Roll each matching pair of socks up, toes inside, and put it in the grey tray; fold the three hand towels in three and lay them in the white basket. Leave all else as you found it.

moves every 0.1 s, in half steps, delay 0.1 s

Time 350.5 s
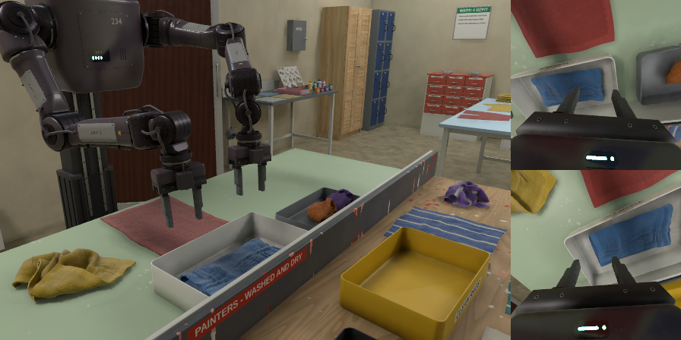C518 R454603454508599492586497550060e371560500 L491603500503599488586504551061e475503574

R462508546500532500495 L460508548500532500500
R460508548498532499500 L459508549498532499495
R458510548497532500496 L456508550498532499500
R455510549497532500500 L455508552498532499495
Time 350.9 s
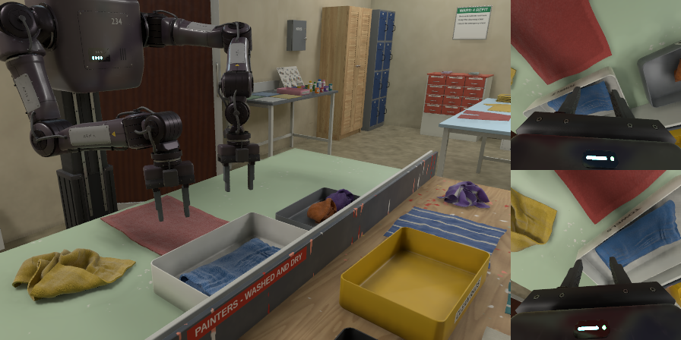C518 R445605464506599489596497527046e360565504 L483606511500599487596504528056e480502585

R454510550498532499500 L454510550498530499500
R454512553501530498500 L454512553500530500494
R454512553501530498500 L454512553501532498500
R452514556502530497500 L453512555501530496500e504494525
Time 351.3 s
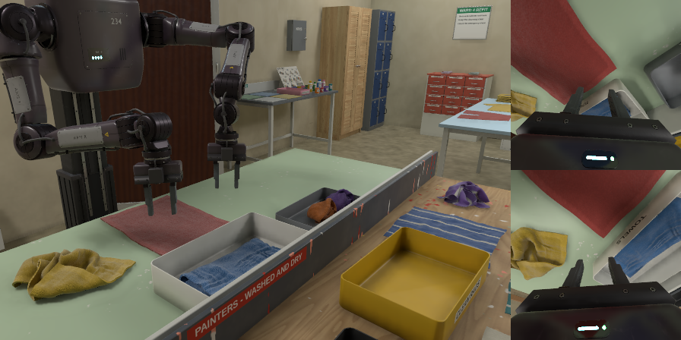C518 R436608475504599487600496504046e349568505 L473608522498599487600503504046e482502594

R449516560504530495500 L451514561502528494500e504492525
R449518564504528495500 L449516564503528492500
R446520567504528495500 L445520569504528491500
R444522571505528494500 L444522568503528490500
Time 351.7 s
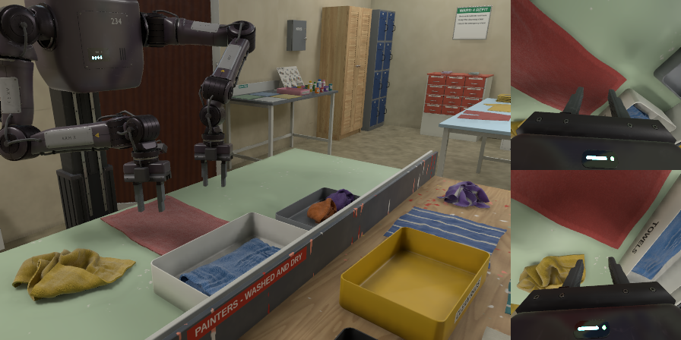C518 R425612489505599488598493481046e336569507 L462612535500599488598498482046e483501601

R443524572505528494500 L442524569503528492500
R442526574504528495500 L441526571503528492500e497526528
R440528573504528495500 L438528571504528491500e496536526
R440528573505528494500 L440528570504528491500e492544531
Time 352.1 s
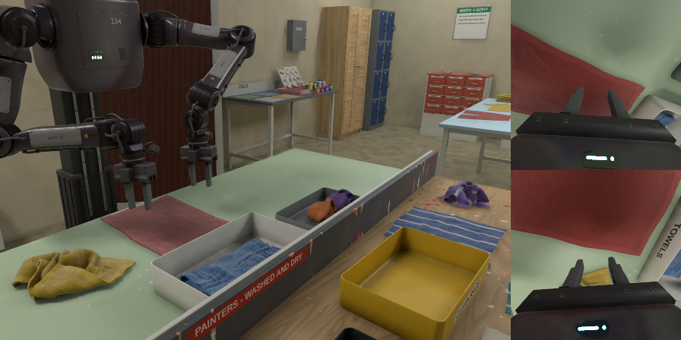C518 R413618505507599489591489460046e323567507 L450618551505599490592492461046e483505607

R440528570505528494500 L439528567503528492500e487548535
R438528569505528494500 L437528566503528492500e485550538
R437528566504526495500 L437528563503526492500e481550536
R437528563504516498500 L435528559504518495500e482546529
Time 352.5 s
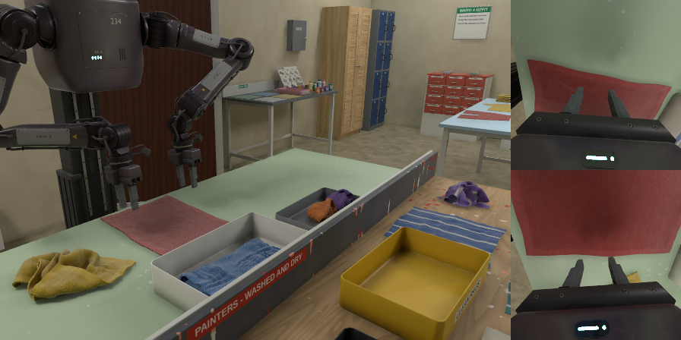C518 R399624520510599491580487441046e312564506 L436624566509599491581487442046e481515615

R437530560503506502500 L435530556503508500500e478544534
R434530561504500505500 L434532554503502502500e475544541
R435530556504498505500 L435532556504500505500e475536538
R438530554505500504500 L438530551504500505500e477532532
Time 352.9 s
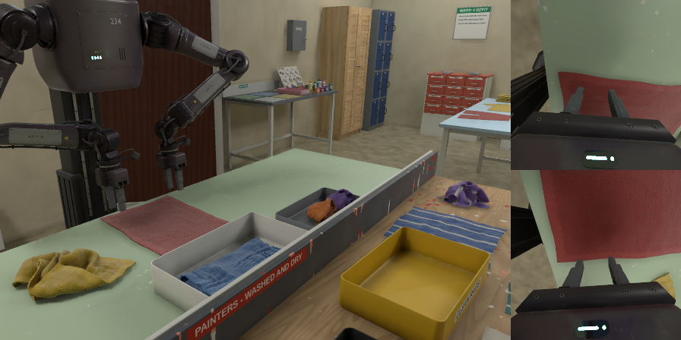C518 R385631534508599493577490437046e306561505 L422631578509599493577489437046e476525622

R444526546505500504500 L444526543502500504500e479528522
R459518532 L459520529502500504500e486518512
R473512520 L475512517e491510506
R487506511 L487504508
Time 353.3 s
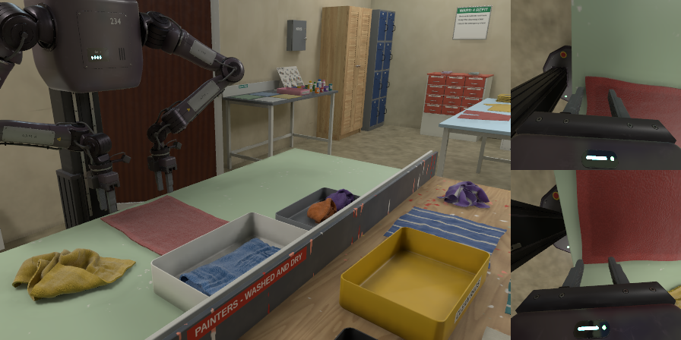C518 R375636542506600495577493437046e299558509 L412637587506600495577493437046e471531627

hold
hold
L498500499
hold
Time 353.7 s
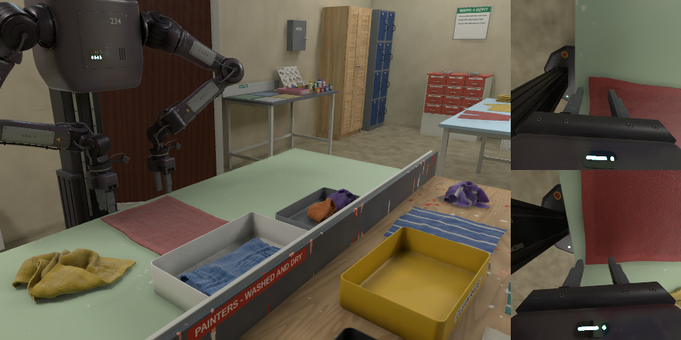C518 R374636543506600496577493437046e299558509 L411637587506600495577493437046e471532628

hold
R498500499 L498500499
R500500497 L498500496
R498500499 L498500496
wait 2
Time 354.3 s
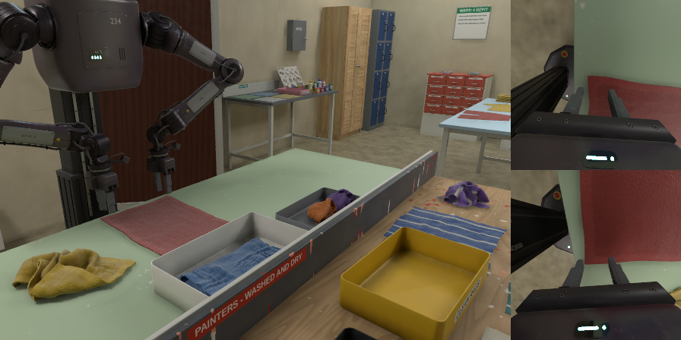C518 R374636543506600496577493437046e298558510 L411637586506600495577493437046e471532627

hold
R496506502 L499504502
R496512502 L499510502
R495518504500500503500 L499518502
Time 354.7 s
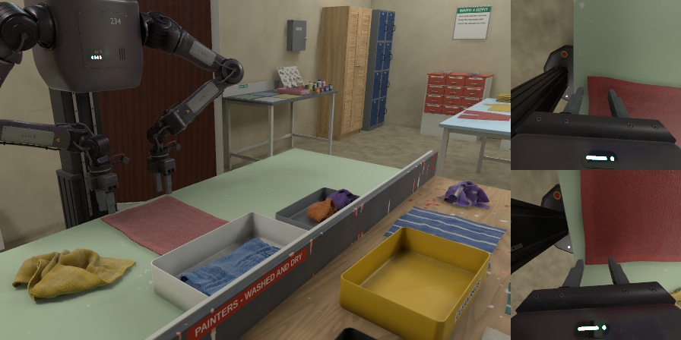C518 R374637543506600496577493437046e298558510 L411638587506600495577493437046e471533627

R494524505 L500522500e492510504
R496526505 L500522500e490512507
R498524503 L499520502e491512506
R497518500 L497516500
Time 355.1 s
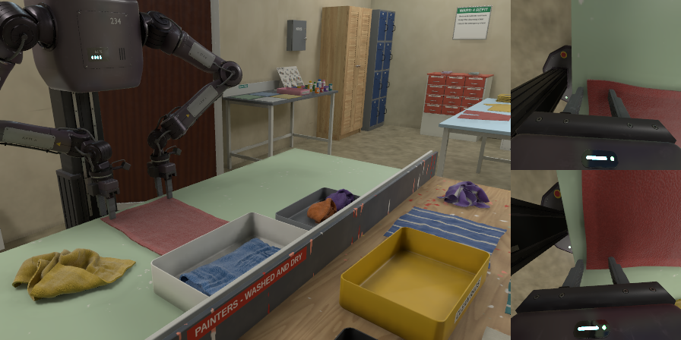C518 R374643544504600496577494437046e297558514 L412643587506600496577493437046e469535628

R498510499 L497510500
R497504500
R497504500
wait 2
R497504500500500500495 L500504500500500500495
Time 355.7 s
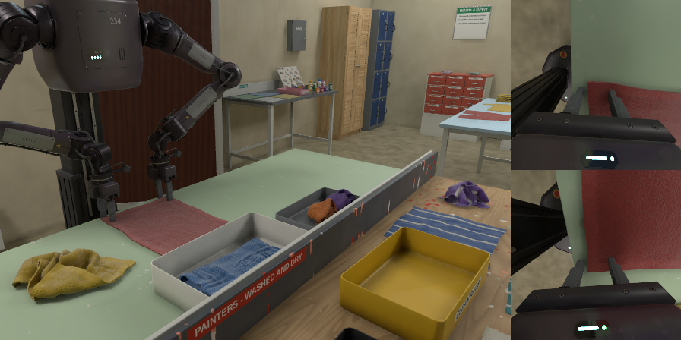C518 R374644544504600496577494437046e297558516 L411644587505600495577493437046e469536628

hold
hold
hold
R497504500500500500495 L500502500501500498495
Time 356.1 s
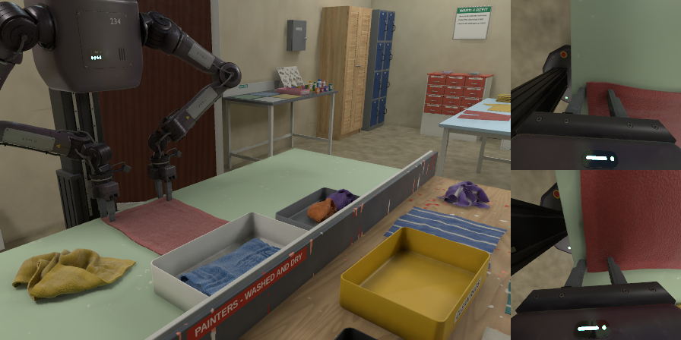C518 R374644544505600496577494437041e297558516 L411644587505600496577493437042e469536628

hold
R497504500500500500495 L499502502500500500495
hold
R494504501500500500495 L499502502500500500495
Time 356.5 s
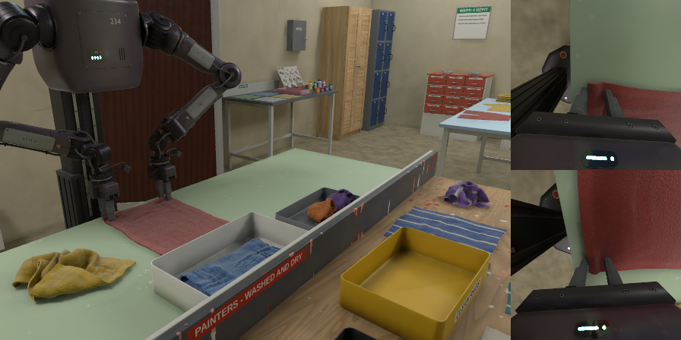C518 R374644544505600496577493437032e297558516 L411644587506600496577493437032e469536628

hold
R493504503500500503495 L498504503500500500495
hold
R494504501502500501495 L498502503502500501495
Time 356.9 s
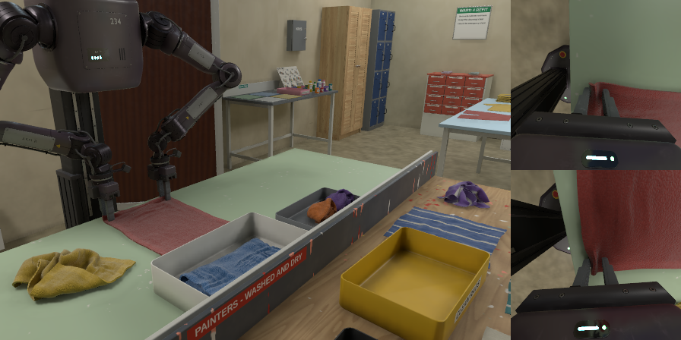C518 R374644544505600495577493436022e297558516 L412644586506600495577492437023e469536627

hold
R493504503499500502495 L498504503502500501495
hold
R494504501502498501496 L498504503500500500496
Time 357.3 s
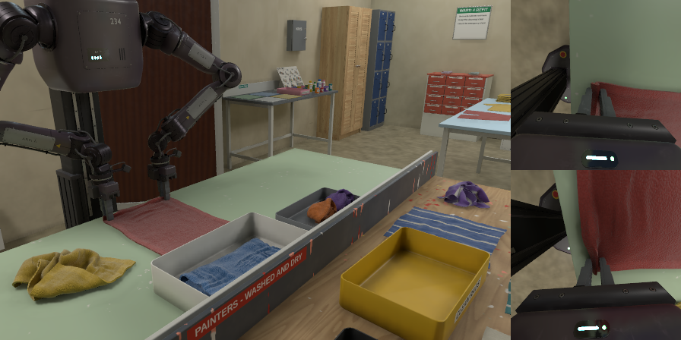C518 R374644544505600495577493436014e297558516 L412644586505600495577493437014e469536628

R494504501502498501500
R494504501499500502497 L498504503500500500497
hold
R494506501502500501500 L498504503502500501497
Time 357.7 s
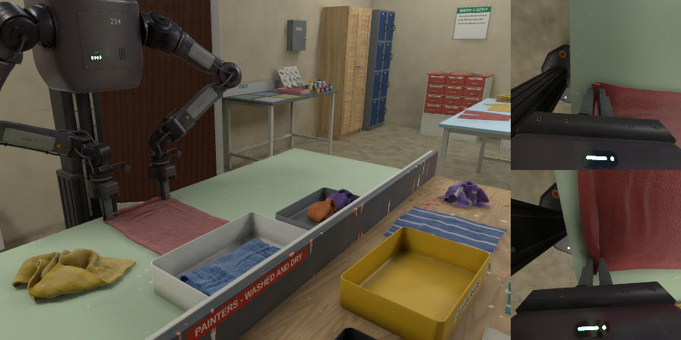C518 R374644544505600495577493436009e297558515 L412644586506600495577492437009e469536628

hold
R494504501500500500497
R494504501499500502505
R496506499500500503505
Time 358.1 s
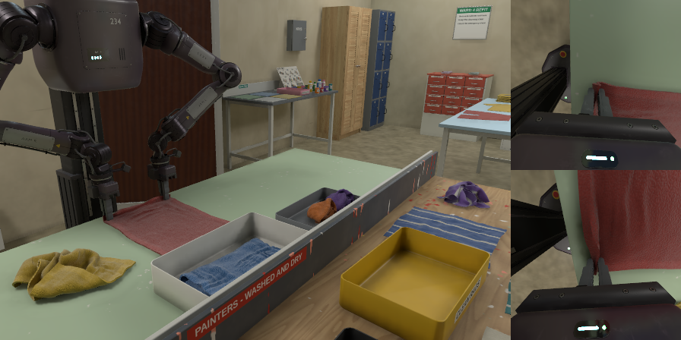C518 R374644544506600495577493436008e297558516 L411644586505600495577493437007e469536628

hold
hold
hold
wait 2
R497498500500498500500 L499496502
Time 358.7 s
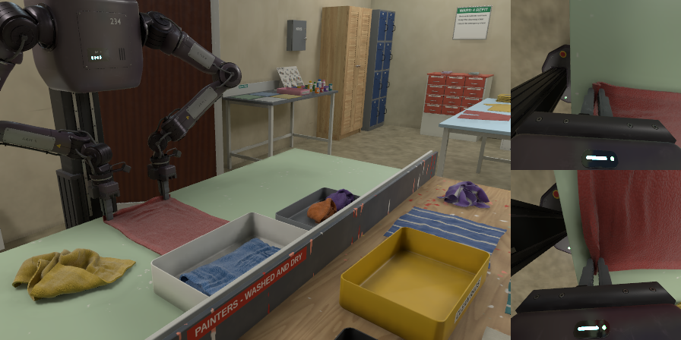C518 R374644544505600496577493436008e297558516 L411644586505600495577493437007e469536628

R498488499 L502488501
R502476494500500500505 L505476496501500498500
R506466492500500500505 L506464492
R510462490502498501500 L510462490502500501497
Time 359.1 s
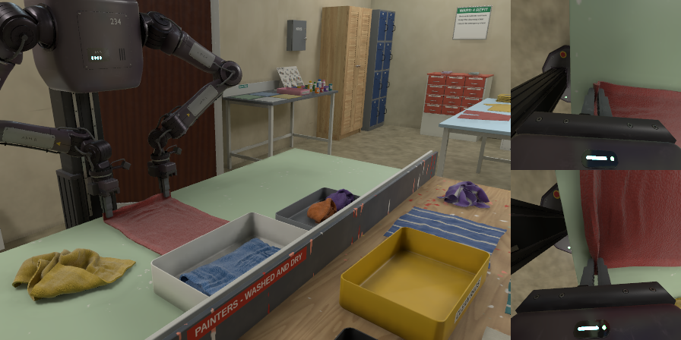C518 R375640543505600496577493437006e297558514 L412640586506600496577493437006e469535629

R512464487 L512464487503500502500
R516466485502500504500 L516466485503500502500
R518466481504500505500 L518466481503500502505
R521468481 L522468479503500502500
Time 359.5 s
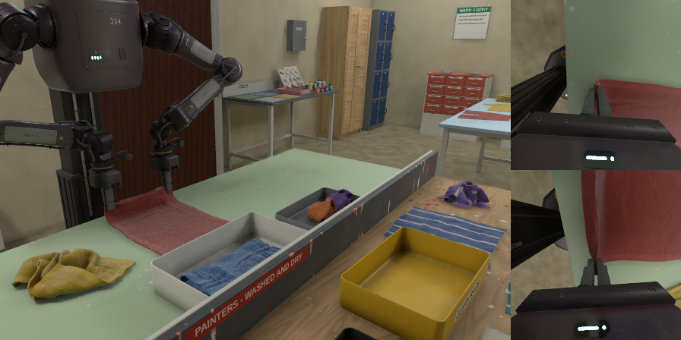C518 R378632540503600497578496437005e300559509 L416632583504600497577495437005e469532632

R522472479502500504500 L524472478505500504505
R525476476504500505500 L524476478504500505500e510492480
R525478476504500505500 L524480478504500505500
R524482478505500506500 L525482476505500506500
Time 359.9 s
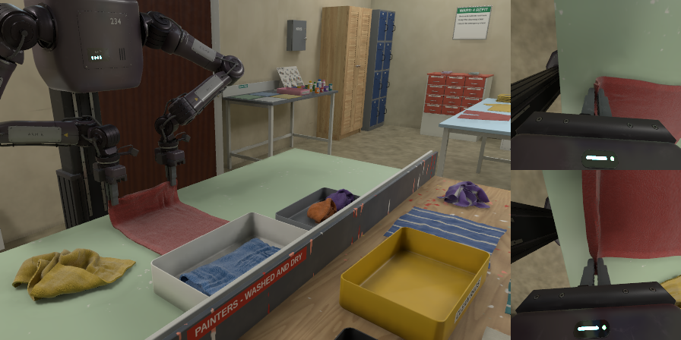C518 R384626535500600500578500437005e305561506 L421626578501600500577499437005e471531630

R526484474507500507500 L526484474507500507500
R527486473507500507500e519514528 L528486476509500509500
R527490473507500507500e524514525 L529490474509500509500
R526494474507500510500e531516525 L527494473509500509500
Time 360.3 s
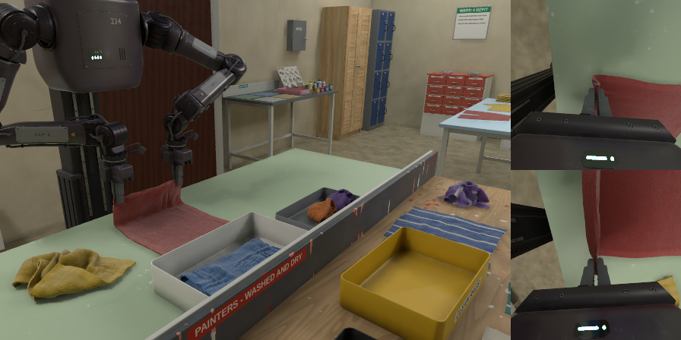C518 R390623529494600505578508437005e308563510 L428623572494600505577507437005e473529626

R526500474507500510500e540516524 L526500474509498509500
R526508474509500511500 L525508476509500511500
R525514476511500513500 L525514476511500513500
R524518478509500514505 L524518478512500514500
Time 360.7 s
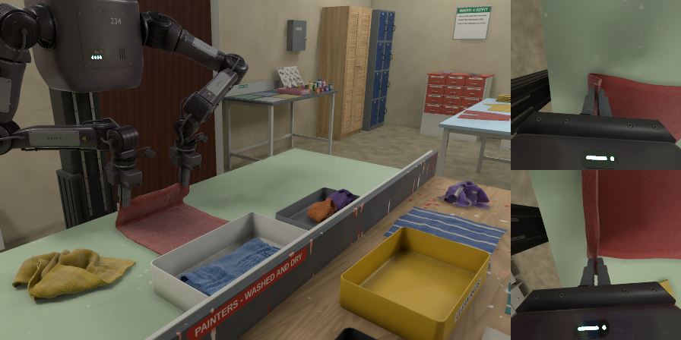C518 R396624524486598512577519438005e316567516 L434624566486598512576518438005e475529620

R524522478509500514500 L524522478512500514500e506500455
R522524476511500513500 L522522479511500513500e508494449
R521522478511500513500 L521522481511500513500e502498450
R518522481511500513500 L518524481512500514500e499500447
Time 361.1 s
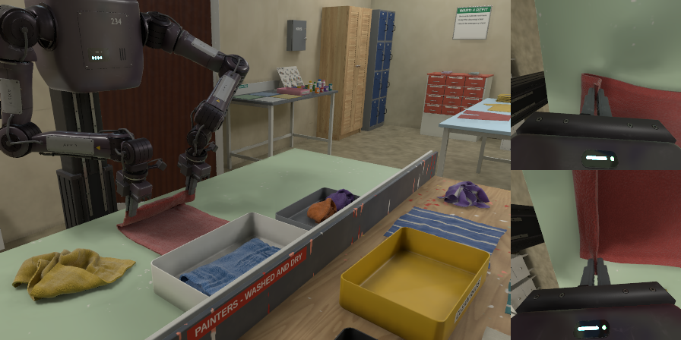C518 R402629518475595520574532440005e328570520 L440629561476595521574531440005e476529610

R518524481511500513500 L520526482512500514500e496500440
R518528481511500513500 L520526482511500513500e492504440
R517528483511500513500 L518526481511500513500e487506439
R515526483511500513500 L515528486511500513500e484504434
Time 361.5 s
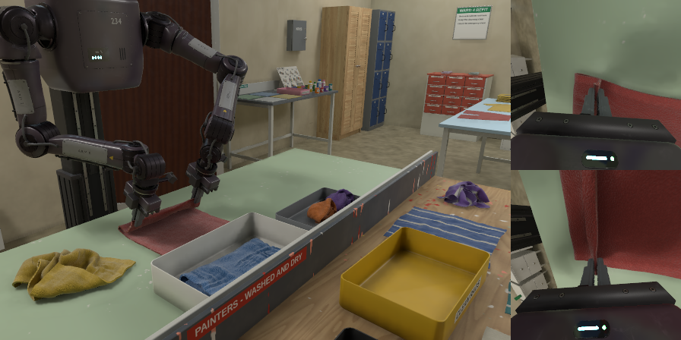C518 R406635514466590528570544444005e340570521 L444635557466590529570544443005e475529598

R512524487509500511500 L512524487509500511500e481502437
R509518491505500506500 L510516490505500506500e484502451
R504510495502500504500 L504510495505500504500e486502465
R498504499 Le492498480
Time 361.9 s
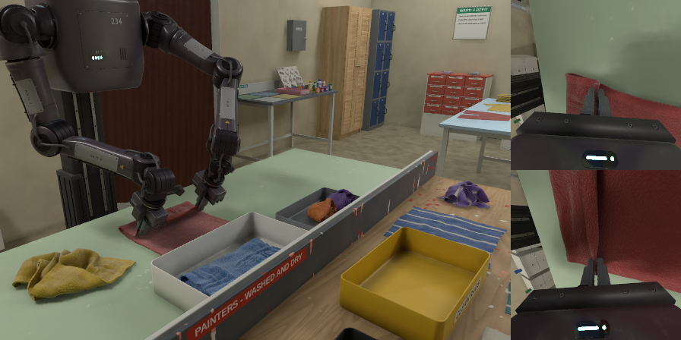C518 R409640512459585533566552447005e351569521 L447640554460585534566553446005e471530586

R497500500502500501500
L499498502
hold
hold
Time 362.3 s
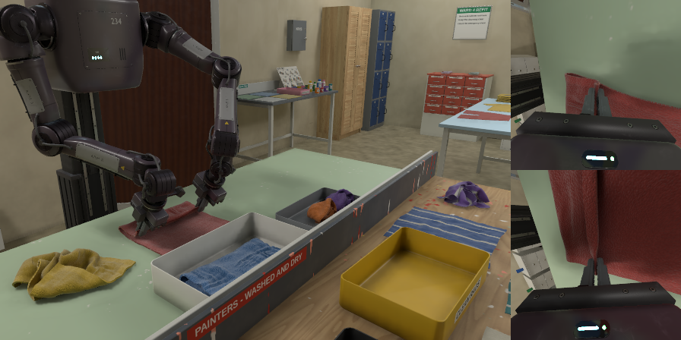C518 R409640512459585534566553447005e352569521 L447640554459585534566553447005e471530583

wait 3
R497500500500500500540 L497498500500500500540
R497500500500500500540 L499498502500500500540
R497498500500500500540 L499500502500500500540
R497498500500500500540 L497500500500500500540
R497498500500500500537 L497498500500500500539
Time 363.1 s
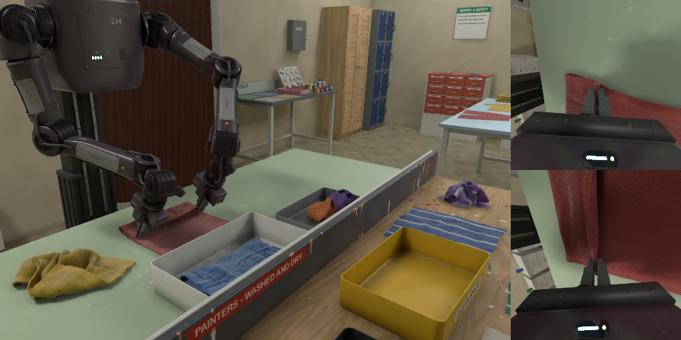C518 R409640512459585533566553447009e352569521 L447640554459585534566553447006e471530584

hold
hold
hold
hold
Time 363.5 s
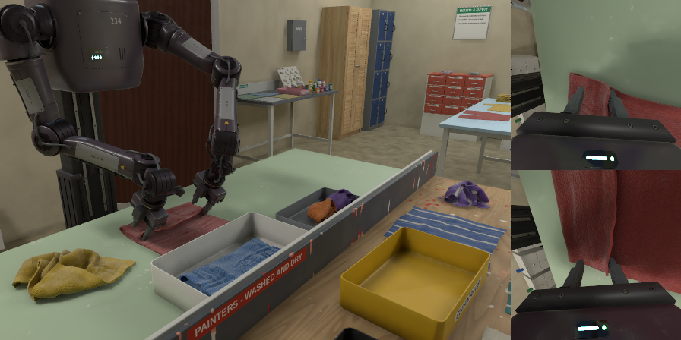C518 R409640512459585533566553447045e352569521 L447640554459585534566553447045e471530584

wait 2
R498502499
Re500500507
hold
Re499500512
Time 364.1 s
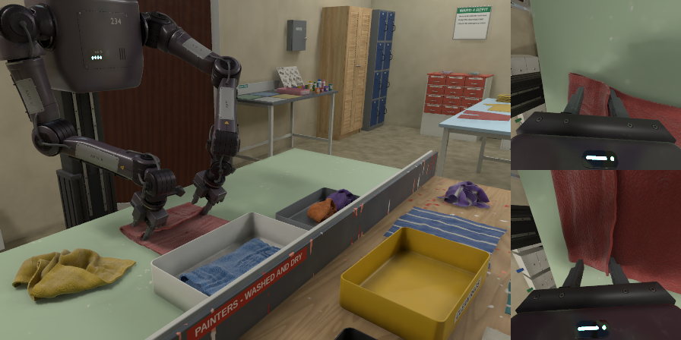C518 R409640512459585534566553447046e352569522 L447640554459585534566553447045e471530584

R497502500498500499500 L498502503498500499500
R495496504496502495500 L495498504495500496500
R496486502493502493500e476504512 L496488502493500493500
R505470494491502489500 L506470495490500490500
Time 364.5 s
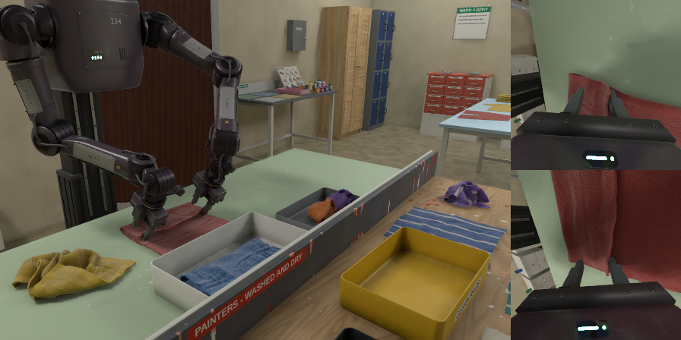C518 R409639512460586533566552446046e350569524 L447640554460586533566552446045e472529585

R517462483488500486500 L516460485488500486500
R529472474486500485500 L527470473487500483500
R536484464489500485500 L535484466487500483500
R542492456489500485500 L541492458488500486500
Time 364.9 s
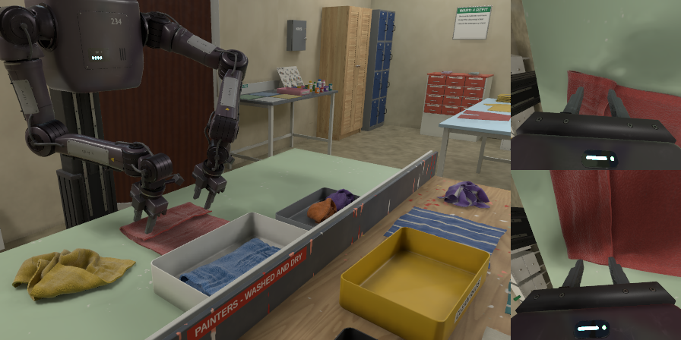C518 R413633509469592525571540441046e346570523 L451633551469592525571540442045e476524591

R546496454488500486500 L546494454488500486500
R547496452488500486500 L547496452487500483500
R546496454489500485500 L546498457487500483500
R546500457489500485500 L544502460489500487500
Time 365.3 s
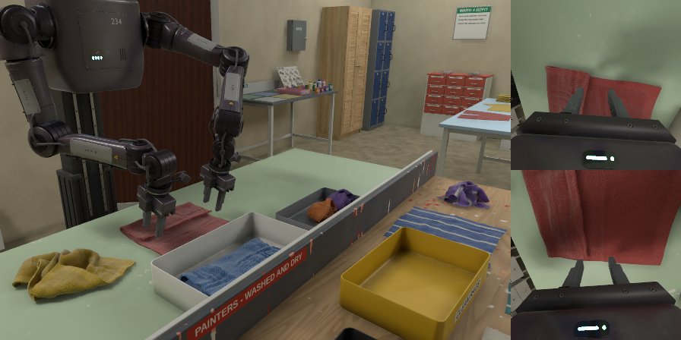C518 R424632498479596517574527439046e350569520 L461632541480597516575526439045e477522590

R545504458489500487500 L543506462491500489500
R544510460491500489500 L543510462491500489500
R541514463491500489500 L543514464491500489500
R541516468491500489500 L539518469493500490500
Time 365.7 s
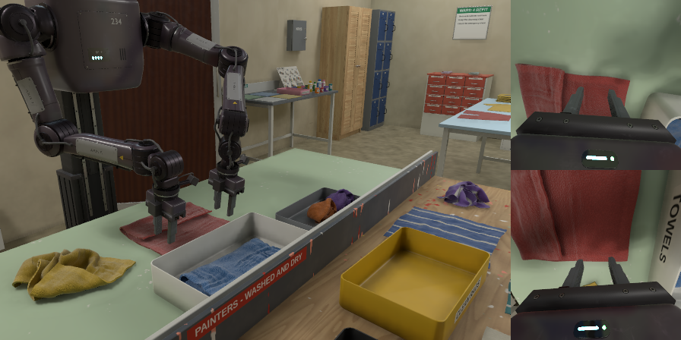C518 R434633489489599509576515437046e357568517 L471634532489599509577514437045e476522587

R534516473491500491500 L532516473493500493500
R521512481495500494500 L521510481495500494500e491502481
R513506489496500495500 L511506491496500495500e495500484
R505502496 L505502496
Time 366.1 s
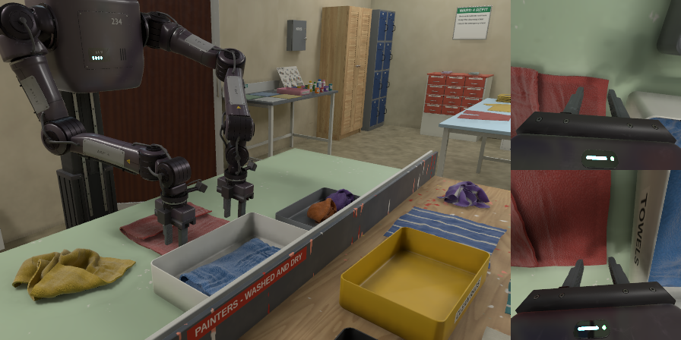C518 R442637483495600504577507436046e362566515 L479637526494600504577507437045e474523583

hold
hold
R497498500
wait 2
R496498499 L496496502
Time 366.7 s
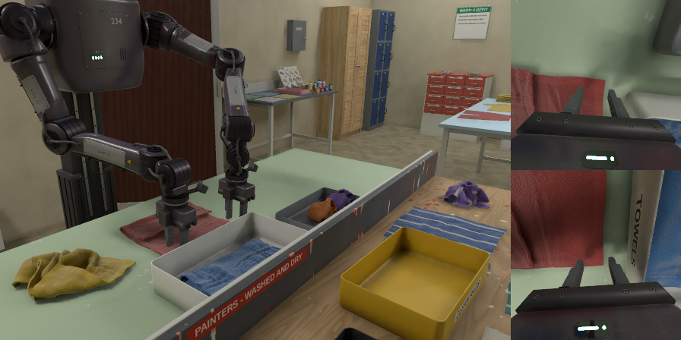C518 R443637482496600503577505436046e363566515 L480638526496600503577505437045e474523582

hold
hold
hold
R496504502 L497504500
R493508503 L494508498
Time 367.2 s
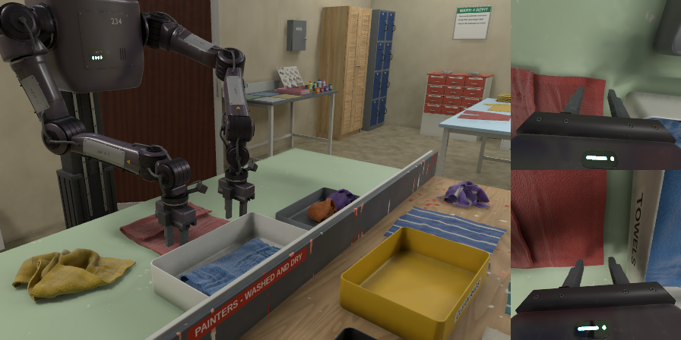C518 R442637482496600503577505436046e362566515 L480638526496600503577505437045e474523582

R493516503 L492514497
R493522503502500501500 L492520497502500501500
R493522503 L493522500
R497520500 L496520499
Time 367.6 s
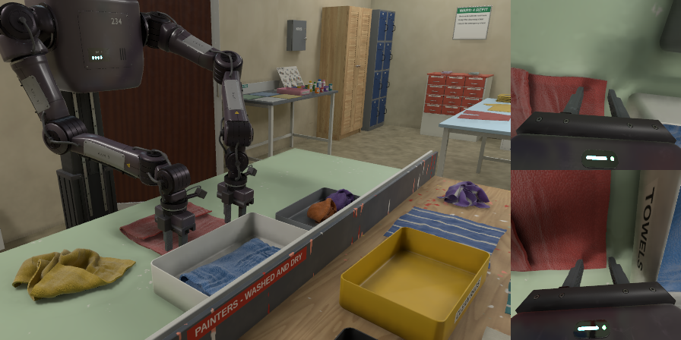C518 R441642483495600504577506436046e363566515 L479642525495600504577506437045e472525580

R497516500 L499514502
R497508500 L499508502
R497504500500500500497
R497502500500500500490 L499504502
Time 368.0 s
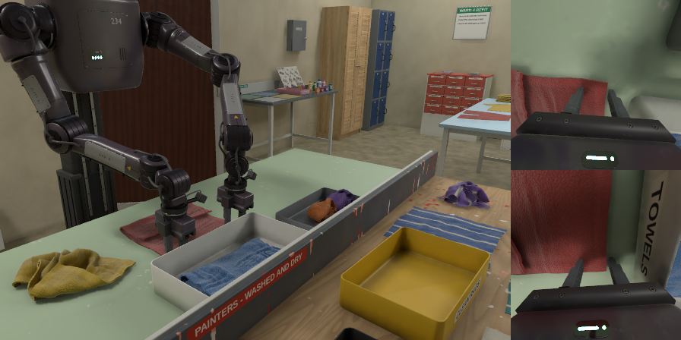C518 R441644483495600504577506436046e364565515 L479644525495600504577506437046e470527579

R497502500500500500490
R497502500500500500490
hold
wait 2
R497502500500500500508
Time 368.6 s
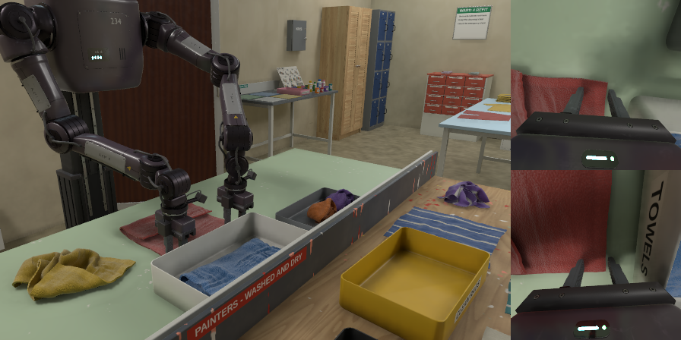C518 R441644483495600504577506436037e364565515 L479644525495600504577506437045e470527579

hold
hold
R497502500500500500495 L499504502501500498495
hold
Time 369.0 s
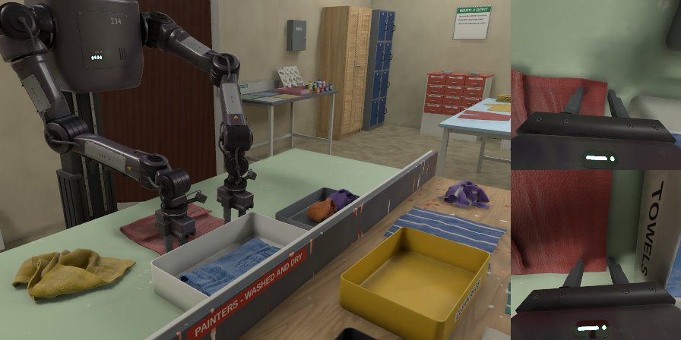C518 R441644483495600504577506436045e364565515 L479644525495600504577506437045e470527579

L499504502500500500500
hold
L498504503500500500495
R497502500498500499495
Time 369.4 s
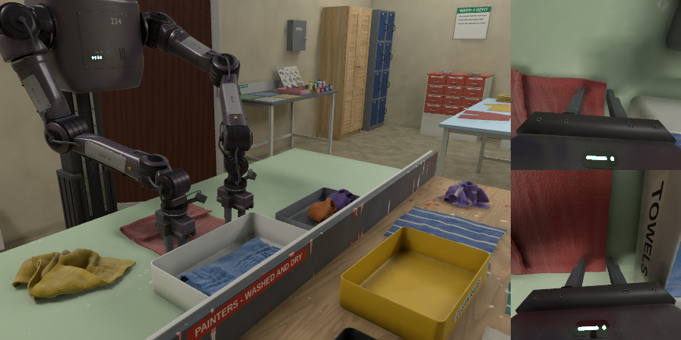C518 R441644483495600504577507436040e364565515 L479644525495600504577506437036e470527578

L498504503500500500495
R497502500500500500495
L499504502500500500495
R498504499500500500495
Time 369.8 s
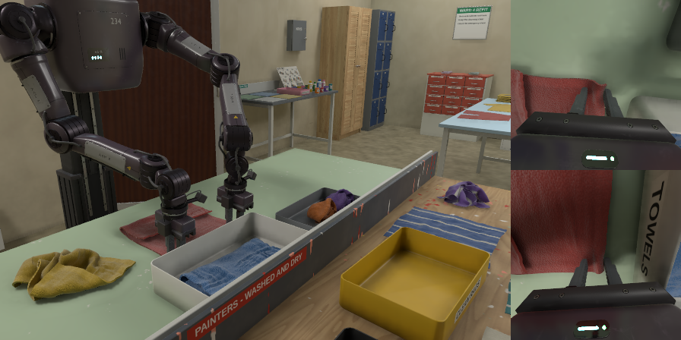C518 R441644483495600504577507437031e364565515 L478644525495600504577507437027e470527578

L500504500500500497495
R497502500498500499495
L499504502498500499495
R497504500500500500495
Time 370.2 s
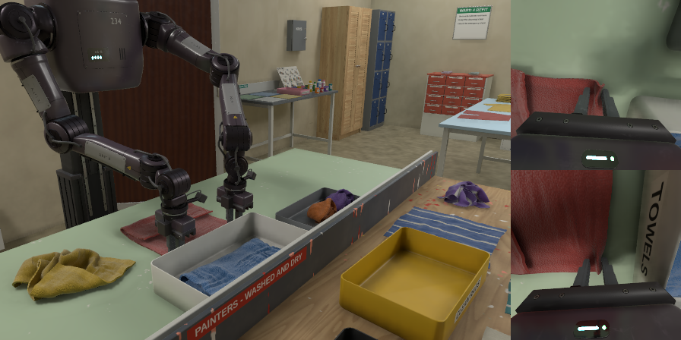C518 R441644483495600504577506437021e364565515 L478644525495600504577507437018e470527578

L500504500500500500495
R498504499500500500495
L500504500498500499496
R497504500498500499496 L499504502
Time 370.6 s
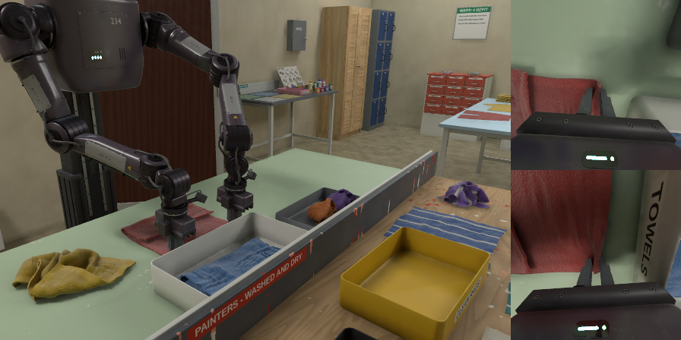C518 R441644483495600504577507437013e364565515 L478644525495600504577507437011e470527578

L500504503500500500497
R496504499500500500497
hold
hold
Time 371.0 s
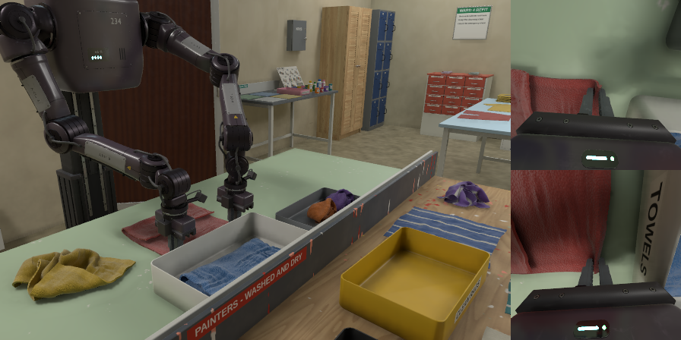C518 R441644482495600504577506437010e364565515 L478644525495600504577507436010e470527578

L498504503500498497497
R496504502500500500497
L499506502500500500500
hold
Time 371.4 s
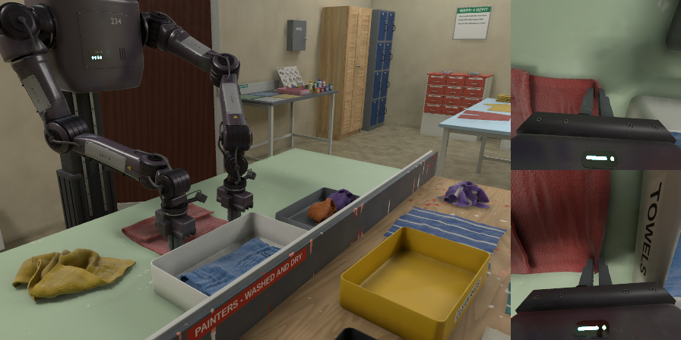C518 R441644482495600504577506437009e364565515 L478644525495600504577506437009e470527578

hold
R494498501 L498498503
R493488503 L496488505
R491476506500500500497 L493476510
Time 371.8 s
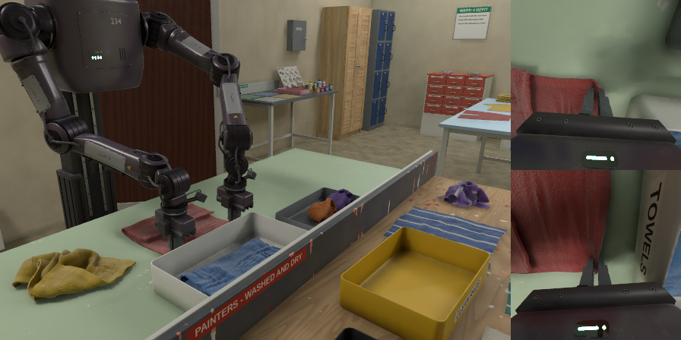C518 R441643482495600504577506437007e364565515 L478643525495600504577507437007e470527578

R489464509 L490464510498500499497
R485460511498500499500 L486460512
R482462514497500498505 L482462514498500499500
R479464515497500498505 L481462516498500496500
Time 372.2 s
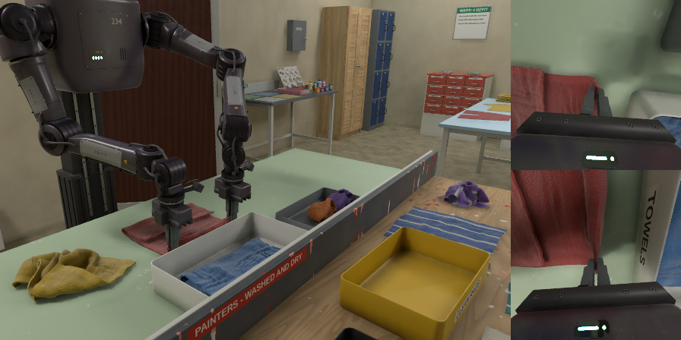C518 R439636485496600503577505437005e359567516 L476636527495600503577506437006e474523584

R478464516497500498500 L479464519498500496500
R476466520498500496500 L476466520497500498500
R473470520498500496500 L474470523497500498500e513480527
R471474523498500496500 L472474524498500496500
